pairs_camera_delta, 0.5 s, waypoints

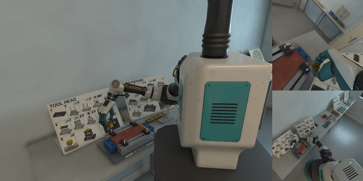R -166 193 1024, 3 94 35, -63 29 -72, 19, tips 15 28 124, 24 63 126, 6 63 125, -10 43 56, -22 42 51. Base. Camera 664, -4 -94 -35

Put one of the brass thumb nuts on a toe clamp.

position x=+4 y=-1 z=+3 rotation rx=-0.3 ry=-1.4 rz=-0.6 grip=-15 thumb thumb_x=+2 thumb_y=+14 thumb_z=-4 index index_x=-2 index_y=-9 index_z=-3 middle middle_x=-1 middle_y=-6 middle_z=-3 ring ring_x=+0 ring_y=+0 ring_z=+0 little little_x=+0 little_y=+0 little_z=+0 | base forward=+0 left=+0 turn_left=+0.0
